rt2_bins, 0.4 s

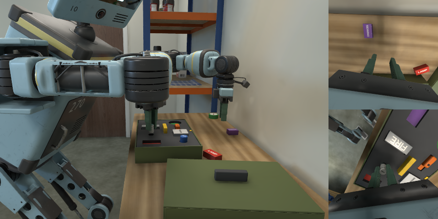R 360 7 86, 0 0 -100, 55 83 0, 17. L 632 144 96, 0 0 -100, 1 -100 0, 38. Base. Camera 499 -786 341, -11 97 -23, 99 12 1

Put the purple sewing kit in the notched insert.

0 127 128 125 128 128 128 219 163 172 102 128 127 162 166 128 128 128
